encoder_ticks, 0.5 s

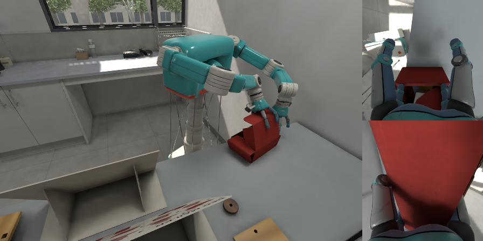R joints 86 25 -89 101 51 -80 -26, 482 -24 149, 55 -3 -84, -50 79 -35, 72, tips 0 -54 125, 33 0 126, 0 32 126, -55 0 124. L joints 65 27 -64 78 -112 89 95, 499 107 84, 1 1 -100, 81 59 1, 126, tips 0 73 123, 73 0 123, 0 -74 122, -73 0 123. Torso joints 496. Base. Camera 676 -798 630, -59 57 -57, 69 72 0
3027,2329,1032,3200,2626,1135,1758,72,0,-54,125,33,0,126,0,32,126,-55,0,124,2788,2352,1323,2931,775,3062,3134,126,0,73,123,73,0,123,0,-74,122,-73,0,123,496,0,0,2048

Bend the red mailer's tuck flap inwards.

3030,2345,1095,3085,2809,1176,1583,56,0,-48,126,30,0,126,0,30,126,-46,0,126,2778,2341,1313,2908,767,3046,3122,126,0,72,123,73,0,123,0,-72,124,-72,0,123,495,0,0,2048
